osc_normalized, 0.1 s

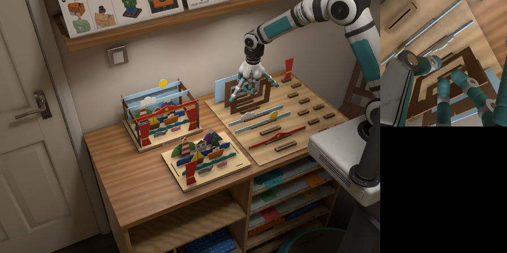R 587 177 208, 4 0 -100, 100 -1 4, 20, tips 0 -18 147, 112 -36 131, 11 14 147, -11 15 146, -113 -36 129. Base. Camera -556 977 1213, 69 -31 -66, -44 -90 -3

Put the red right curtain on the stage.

[0.084, -0.154, -0.010, -0.010, -0.003, 0.001, 0.74, 0.000, 0.000, 0.000, 0.000, 0.000, 0.000, 0.000, 0.000, 0.000, 0.000, 0.000, 0.000, 0.000, 0.000, 0.000, 0.000, 0.000, 0.000]
